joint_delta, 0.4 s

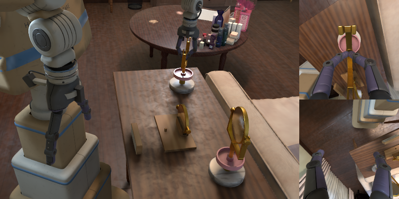R joints 135 45 -121 130 -72 25 80, 305 -298 337, 0 0 -100, 0 100 0, 126, tips 0 -74 146, 0 74 147. L joints 101 59 -124 82 -65 9 -60, 380 492 164, 0 0 -100, 99 11 0, 0, tips 0 6 147, 0 -7 147. Torso joints 600. Base. Camera 610 -703 791, -25 77 -59, 94 34 5

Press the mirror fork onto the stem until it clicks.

R498497499494500501497500i500500500 L473490499481525500496501t500459464i500553444 B500500500
